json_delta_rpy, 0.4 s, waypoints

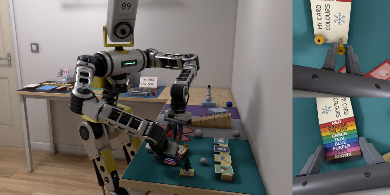R 491 -187 16, -13 66 -74, 98 19 0, 70. L 445 -59 54, 0 0 -100, -100 -1 0, 17. Base. Camera 1053 -1014 512, -62 75 -24, 77 63 0

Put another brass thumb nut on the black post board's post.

{"right": {"position": {"x": -0.1, "y": -0.2, "z": 0.0}, "rotation": {"roll": -0.1, "pitch": 0.0, "yaw": -0.1}, "grip": 0.56}, "left": {"position": {"x": 0.9, "y": -12.7, "z": -4.6}, "grip": 0.07}, "base": {"forward": -0.2, "left": 0.0, "turn_left": 0.0}}
